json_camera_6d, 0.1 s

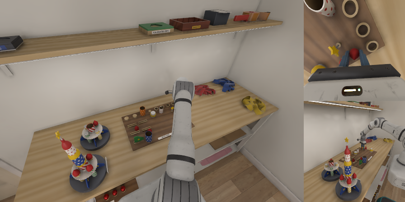R 206 50 1113, 0 75 66, 10 -65 75, 30. Camera 1586, 0 -75 -66
{"arm": {"position": [0.206, 0.050, 1.113], "rotation": [-0.995, -0.066, 0.077, 0.102, -0.654, 0.749], "gripper": 0.030}}

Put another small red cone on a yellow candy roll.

{"arm": {"position": [0.205, 0.025, 1.089], "rotation": [-0.995, -0.067, 0.077, 0.102, -0.655, 0.749], "gripper": 0.024}}
